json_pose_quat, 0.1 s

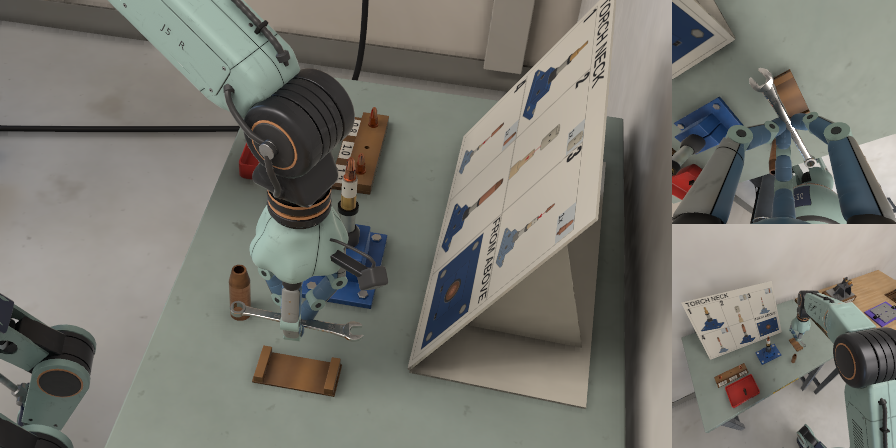R 494 -276 87, 1 3 -100, -92 -39 -2, 3, tips 0 -6 146, 15 9 147, -6 2 145. Camera 526 -1017 907, 0 73 -68, 100 3 4
{"arm": {"position": [0.494, -0.276, 0.087], "rotation": [0.013, -0.834, 0.552, 0.003], "gripper": 0.003, "thumb": [0.000, -0.006, 0.146], "index": [0.015, 0.009, 0.147], "middle": [-0.006, 0.002, 0.145]}}

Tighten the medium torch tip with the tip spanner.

{"arm": {"position": [0.486, -0.250, 0.130], "rotation": [0.005, -0.857, 0.515, 0.000], "gripper": 0.023, "thumb": [0.000, 0.016, 0.131], "index": [-0.015, -0.010, 0.124], "middle": [0.021, -0.012, 0.124]}}
